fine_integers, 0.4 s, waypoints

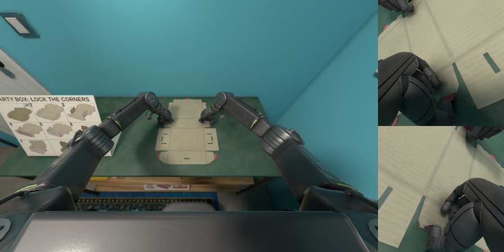R 581 -109 3, -3 -19 -98, 17 97 -20, 13, tips 14 21 91, 14 57 92, 5 37 62, -8 34 55, -18 33 50. L 580 144 2, -3 22 -98, -17 96 22, 13, tips 14 -21 91, 15 -55 91, 5 -37 62, -9 -34 56, -18 -33 50. Base. Head 0 54. Camera 125 0 605, 59 0 -81, 0 -100 0
58066,-10940,272,-2768,-30984,3065,1283,1441,2136,9083,1424,5695,9193,490,3663,6231,-849,3410,5516,-1757,3277,5010,58024,14360,184,2716,-30955,-3427,1257,1415,-2081,9109,1459,-5498,9069,541,-3699,6250,-862,-3427,5556,-1802,-3261,4992,0,0,0,4,9433

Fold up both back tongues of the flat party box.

58037,-10968,-353,-2723,-30911,3217,1621,1460,2194,9069,1245,6559,9465,553,3612,6293,-855,3415,5502,-1810,3277,5022,58013,13638,-30,2716,-30766,-4341,1076,1413,-2408,9018,1357,-5817,9333,553,-3609,6289,-870,-3391,5519,-1810,-3212,5048,12,-2,1,1,9408
